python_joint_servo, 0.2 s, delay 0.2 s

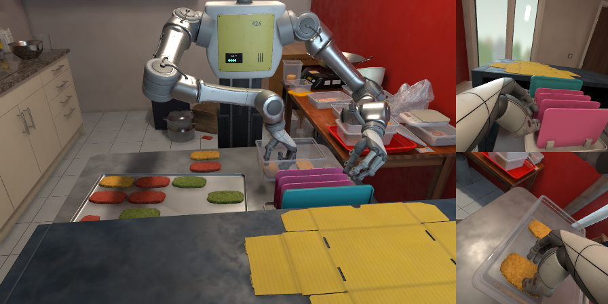R joints 72 25 -90 111 65 -60 12, 464 77 29, 1 -34 -94, -3 94 -34, 39, tips 14 23 134, 26 78 135, 7 79 135, -11 43 72. L joints 14 47 -24 112 35 -36 68, 665 253 118, 28 -68 -68, -96 -21 -19, 15, tips 16 -35 134, 26 -66 135, 6 -66 136, -11 -43 71. Torso joints 841. Base. Camera 1420 -133 614, -87 4 -48, 5 100 -1
right.servo_j([1.259, 0.442, -1.567, 1.945, 1.130, -1.055, 0.218])
right.gripper.move(0.039)
right.move_thumb(0.014, 0.023, 0.134)
right.move_index(0.026, 0.078, 0.135)
right.move_middle(0.007, 0.079, 0.135)
right.move_ring(-0.011, 0.043, 0.072)
left.servo_j([0.249, 0.820, -0.425, 1.950, 0.603, -0.635, 1.185])
left.gripper.move(0.015)
left.move_thumb(0.016, -0.035, 0.134)
left.move_index(0.026, -0.066, 0.135)
left.move_middle(0.006, -0.066, 0.136)
left.move_ring(-0.011, -0.043, 0.071)
torso.move(0.841)
base.move(0.000, 0.000, 0.000)

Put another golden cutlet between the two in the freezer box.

right.servo_j([1.280, 0.450, -1.527, 1.972, 1.147, -1.018, 0.232])
right.gripper.move(0.059)
right.move_thumb(0.012, 0.012, 0.134)
right.move_index(0.026, 0.090, 0.135)
right.move_middle(0.007, 0.090, 0.135)
left.servo_j([0.248, 0.819, -0.425, 1.950, 0.601, -0.635, 1.185])
left.move_thumb(0.016, -0.035, 0.135)
left.move_index(0.025, -0.066, 0.136)
left.move_ring(-0.010, -0.043, 0.072)
